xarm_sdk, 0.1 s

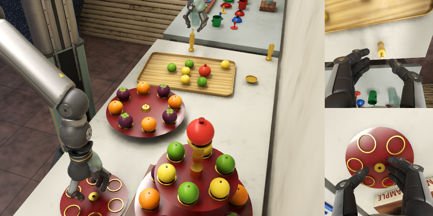R 603 -331 846, 0 0 -100, -5 100 0, 43, tips 0 -32 145, 23 29 146, 0 29 146, -23 29 146. L 218 598 943, 1 -1 -100, -95 -30 -1, 44, tips 0 32 145, 23 -30 147, 0 -30 147, -23 -30 147. Base. Camera 1129 -557 1585, -55 55 -63, 71 70 0
right.set_servo_cartesian([603.5, -331.2, 845.9, -179.9, -0.3, -177.0])
right.set_gripper_position(292)
right.move_thumb(0.0, -31.9, 144.8)
right.move_index(23.0, 29.1, 146.5)
right.move_middle(0.0, 29.1, 146.5)
right.move_ring(-23.0, 29.1, 146.4)
left.set_servo_cartesian([218.4, 598.4, 943.2, -179.6, -0.8, -72.7])
left.set_gripper_position(295)
left.move_thumb(0.0, 32.0, 144.9)
left.move_index(23.0, -30.2, 146.7)
left.move_middle(0.0, -29.6, 146.5)
left.move_ring(-23.0, -30.3, 146.6)
base.move(0.0, 0.0, 0.0)

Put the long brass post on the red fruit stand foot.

right.set_servo_cartesian([603.4, -331.2, 846.2, -180.0, -0.2, -177.0])
right.set_gripper_position(291)
right.move_thumb(0.0, -31.4, 144.7)
right.move_index(23.0, 28.8, 146.8)
right.move_middle(0.0, 28.8, 146.8)
right.move_ring(-23.0, 28.8, 146.8)
left.set_servo_cartesian([218.6, 597.9, 942.2, -179.7, -0.7, -72.7])
left.set_gripper_position(296)
left.move_thumb(0.0, 31.6, 145.5)
left.move_index(23.0, -30.5, 146.7)
left.move_middle(0.0, -29.2, 146.7)
left.move_ring(-23.0, -30.5, 146.3)
